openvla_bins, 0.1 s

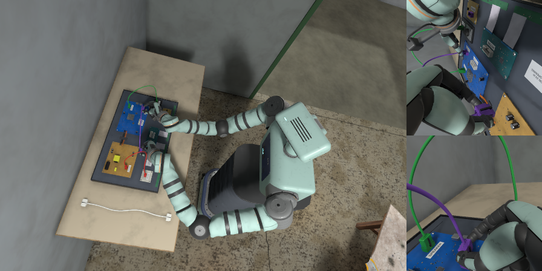R -307 -140 1223, -92 4 39, 11 -92 37, 7, tips 13 26 104, 13 54 105, 5 37 52. L -284 69 1084, -77 24 59, -5 90 -44, 8, tips 15 -25 105, 13 -53 105, 6 -37 52. Base. Camera 1960, 21 -42 -88

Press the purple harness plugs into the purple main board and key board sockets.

128 128 129 128 128 128 0 128 128 128 128 128 128 128 128 128 128 128 128 128 128 128 0 128 128 128 128 128 128 128 128 128 128 128 128
